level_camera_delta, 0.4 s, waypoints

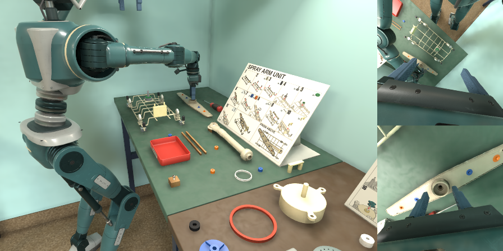R 22 410 1288, 0 100 0, -11 0 99, 58. L -254 -27 1172, -2 100 1, -76 -2 65, 110. Base. Camera 466, 0 42 91, 100 0 0

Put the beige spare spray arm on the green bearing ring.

R500523501 B500500500
